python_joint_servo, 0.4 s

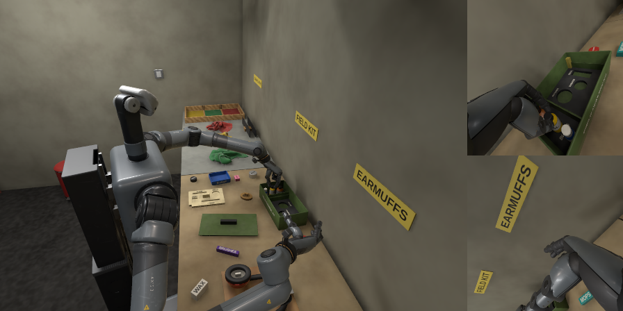R joints -28 48 21 117 -70 30 -129, 497 -319 1107, 51 86 4, 81 -46 -36, 96, tips 17 -13 122, 29 106 123, 6 107 125, -18 107 121. L joints 64 47 -69 70 97 -45 -11, 697 150 890, -13 -11 -99, -75 66 2, 5, tips 17 -32 124, 25 -60 125, 6 -45 63, -14 -43 57. Torso joints 677. Base. Camera 28 -810 1709, 36 80 -48, 91 -42 -1
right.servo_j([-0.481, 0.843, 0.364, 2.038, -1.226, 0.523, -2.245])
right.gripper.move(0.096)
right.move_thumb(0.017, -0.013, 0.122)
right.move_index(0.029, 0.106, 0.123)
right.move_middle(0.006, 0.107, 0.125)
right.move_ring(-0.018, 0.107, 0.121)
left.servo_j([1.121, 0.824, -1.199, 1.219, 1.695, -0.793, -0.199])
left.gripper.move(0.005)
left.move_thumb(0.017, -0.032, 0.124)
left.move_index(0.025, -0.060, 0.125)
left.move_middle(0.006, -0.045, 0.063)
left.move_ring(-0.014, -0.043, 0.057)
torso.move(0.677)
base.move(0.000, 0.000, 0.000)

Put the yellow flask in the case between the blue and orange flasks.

right.servo_j([-0.481, 0.844, 0.365, 2.038, -1.225, 0.524, -2.244])
right.move_index(0.029, 0.106, 0.124)
left.servo_j([1.118, 0.812, -1.213, 1.200, 1.705, -0.779, -0.214])
left.gripper.move(0.000)
left.move_thumb(0.019, -0.039, 0.122)
left.move_index(0.024, -0.052, 0.122)
left.move_ring(-0.013, -0.043, 0.057)
